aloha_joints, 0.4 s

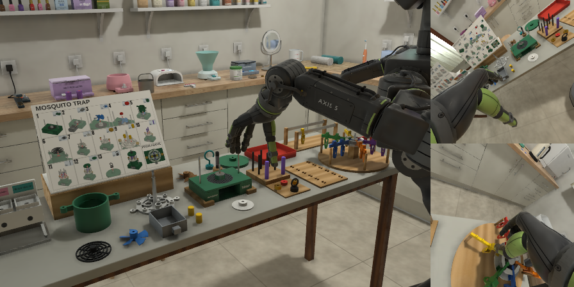R joints 94 72 -115 92 80 -104 164, 346 -514 127, 0 1 -100, -80 -60 -1, 12, tips 15 27 125, 15 65 126, 6 44 74, -10 41 66, -22 39 59. L joints 94 117 -77 122 107 -70 -15, 289 450 312, 0 0 -100, -94 35 0, 96, tips 15 12 123, 21 -106 124, 4 -106 125, -13 -107 122, -28 -104 102. Torso joints 441. Base. Camera -143 1212 646, 55 -76 -33, -81 -58 -2
[1.644, 2.042, -1.341, 2.128, 1.867, -1.214, -0.260, 1.00, 0.015, 0.012, 0.123, 0.021, -0.106, 0.124, 0.004, -0.106, 0.125, -0.013, -0.107, 0.122, -0.028, -0.104, 0.102, 1.638, 1.253, -2.010, 1.608, 1.402, -1.809, 2.855, 0.13, 0.015, 0.027, 0.125, 0.015, 0.065, 0.126, 0.006, 0.044, 0.074, -0.010, 0.041, 0.066, -0.022, 0.039, 0.059, 0.441, 0.000, 0.000, 0.000]

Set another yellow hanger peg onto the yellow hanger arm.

[1.644, 2.042, -1.339, 2.128, 1.867, -1.215, -0.259, 1.00, 0.015, 0.012, 0.123, 0.021, -0.106, 0.124, 0.004, -0.106, 0.125, -0.013, -0.107, 0.122, -0.028, -0.104, 0.102, 1.708, 1.170, -2.080, 1.694, 1.140, -1.659, 2.410, 0.11, 0.015, 0.028, 0.124, 0.016, 0.064, 0.126, 0.006, 0.044, 0.074, -0.010, 0.041, 0.066, -0.021, 0.039, 0.059, 0.441, 0.000, 0.000, 0.000]
